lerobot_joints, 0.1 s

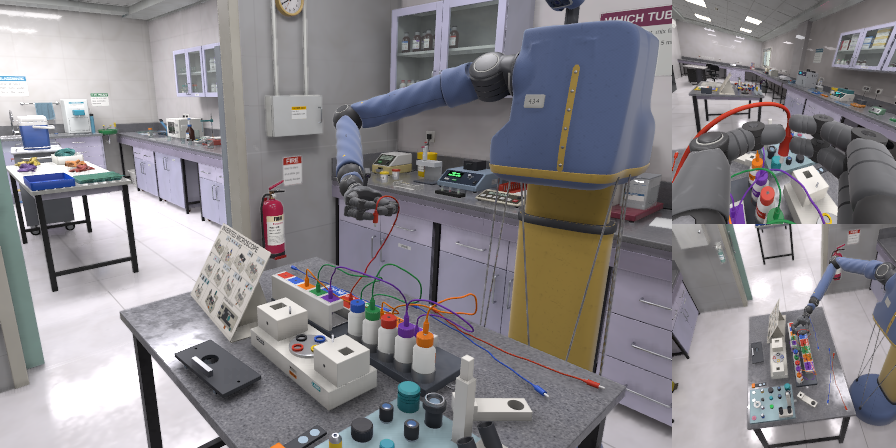R joints 44 71 -76 115 11 15 147, 737 -213 394, 56 83 -5, 83 -56 10, 3, tips 0 -10 158, 15 15 158, -15 17 160. Torso joints 919. Base. Camera 1669 499 690, -71 -65 -27, -68 74 -1
{"j1.pos": 43.6, "j2.pos": 70.9, "j3.pos": -75.8, "j4.pos": 115.4, "j5.pos": 11.4, "j6.pos": 15.1, "j7.pos": 147.1, "grip.pos": 2, "thumb_x.pos": 0.0, "thumb_y.pos": -9.9, "thumb_z.pos": 158.3, "index_x.pos": 15.2, "index_y.pos": 14.6, "index_z.pos": 158.1, "middle_x.pos": -15.2, "middle_y.pos": 16.9, "middle_z.pos": 160.1, "t1.pos": 918.5, "forward.pos": 0.0, "left.pos": 0.0, "turn_left.pos": 0.0}

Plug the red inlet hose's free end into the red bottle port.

{"j1.pos": 39.0, "j2.pos": 68.9, "j3.pos": -75.5, "j4.pos": 119.7, "j5.pos": 19.7, "j6.pos": -0.4, "j7.pos": 142.9, "grip.pos": 0, "thumb_x.pos": 0.0, "thumb_y.pos": -4.0, "thumb_z.pos": 154.3, "index_x.pos": 15.2, "index_y.pos": 13.7, "index_z.pos": 157.9, "middle_x.pos": -15.2, "middle_y.pos": 10.2, "middle_z.pos": 157.2, "t1.pos": 918.5, "forward.pos": 0.0, "left.pos": -0.1, "turn_left.pos": 0.0}
